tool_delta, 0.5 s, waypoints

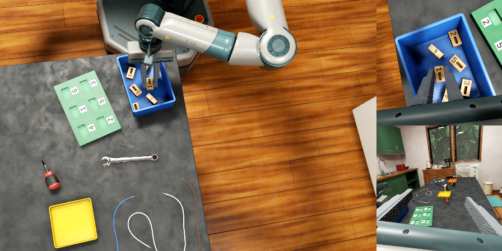R -409 999 596, 43 7 -90, -89 24 -40, 128. L 31 1238 468, 3 95 -32, -99 0 -11, 23. Camera 2084, 12 96 26, 99 -12 0

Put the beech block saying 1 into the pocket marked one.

L509500473500500500490
